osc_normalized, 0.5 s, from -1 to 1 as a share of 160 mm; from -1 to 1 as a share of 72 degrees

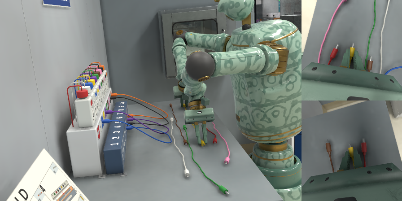R 357 -309 15, 0 -51 -86, -100 -1 0, 12. L 359 225 15, 0 50 -87, 100 0 0, 12. Base. Camera 552 1420 504, -1 -97 -25, -100 3 -9

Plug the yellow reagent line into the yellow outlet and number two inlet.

[0.070, 0.044, 0.339, 0.007, -0.006, 0.095, 1.00, 0.035, -0.020, 0.341, 0.000, 0.003, -0.099, 1.00, 0.000, 0.000, 0.000]
